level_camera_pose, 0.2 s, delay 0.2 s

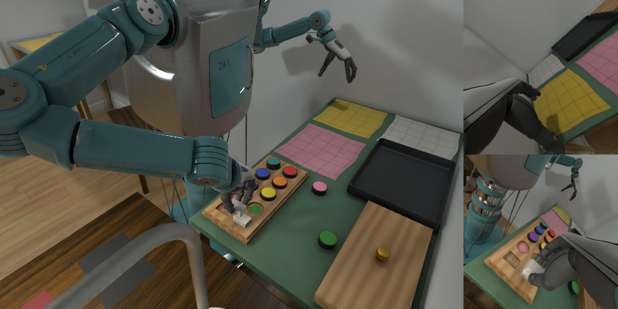R 9 471 437, 0 100 0, 60 1 80, 21, tips 16 26 124, 22 63 125, 4 63 125. L 408 408 1052, 0 100 0, -84 0 54, 96, tips 15 12 123, 21 -106 124, 4 -106 125. Base. Camera 552, 0 60 80, 100 1 0
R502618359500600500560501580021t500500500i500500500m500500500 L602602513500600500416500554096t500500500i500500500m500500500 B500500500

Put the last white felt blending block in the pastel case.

R495623369500600500561500579006t501510498i499494498m500495498
